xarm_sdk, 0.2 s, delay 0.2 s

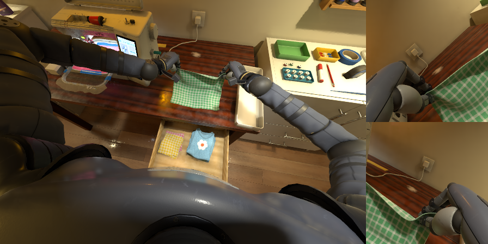R 612 -91 329, 33 42 -85, 88 19 43, 0, tips 15 44 124, 22 52 126, 6 50 126, -13 47 122, -28 49 109. L 611 137 334, 41 -13 -90, -86 27 -43, 0, tips 16 -44 124, 22 -53 126, 4 -44 124, -13 -47 122, -27 -49 109. Base. Camera 110 11 802, 41 8 -91, 19 -98 0
right.set_servo_cartesian([611.5, -90.7, 329.3, 152.9, -17.9, 110.8])
right.set_gripper_position(0)
right.move_thumb(15.0, 43.9, 124.0)
right.move_index(21.7, 51.8, 126.1)
right.move_middle(5.5, 50.0, 126.5)
right.move_ring(-13.0, 47.2, 121.9)
right.move_little(-27.9, 49.1, 109.1)
left.set_servo_cartesian([610.6, 136.9, 334.0, -154.2, 0.0, -107.3])
left.set_gripper_position(0)
left.move_thumb(15.7, -43.7, 124.1)
left.move_index(21.9, -52.6, 126.3)
left.move_middle(4.2, -44.3, 123.8)
left.move_ring(-12.9, -46.7, 121.7)
left.move_little(-27.1, -49.0, 109.1)
base.move(0.0, 0.0, 0.0)

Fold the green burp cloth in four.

right.set_servo_cartesian([613.7, -91.0, 327.1, 152.8, -17.8, 110.8])
right.move_thumb(20.3, 80.2, 102.5)
right.move_index(18.6, 28.8, 115.1)
right.move_middle(4.9, 36.9, 119.0)
right.move_little(-27.8, 49.1, 109.1)
left.set_servo_cartesian([612.6, 137.6, 330.1, -154.2, 0.0, -107.3])
left.move_thumb(20.6, -79.6, 103.3)
left.move_index(18.6, -27.6, 113.7)
left.move_middle(5.5, -36.4, 119.0)
left.move_little(-27.0, -49.0, 109.1)
base.move(0.3, 0.0, 0.0)
